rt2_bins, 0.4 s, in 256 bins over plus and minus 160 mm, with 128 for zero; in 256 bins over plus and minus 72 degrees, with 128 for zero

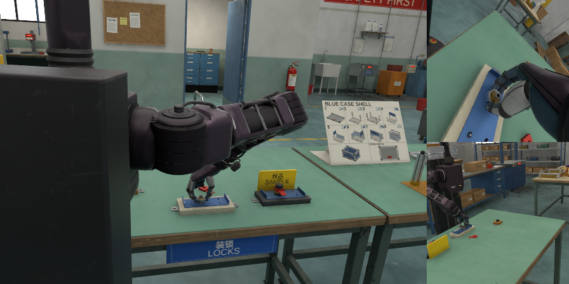R 468 -188 36, 0 -1 -100, -13 99 -1, 22, tips 12 22 104, 20 57 105, 6 57 105, -9 34 51, -18 33 46. Base. Camera -447 -227 504, 95 1 -30, 3 -100 5

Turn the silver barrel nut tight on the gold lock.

0 129 128 128 128 128 82 231 128 128 128 128 128 128 128 128 128 128 128 127 128 129 127 128 128 128
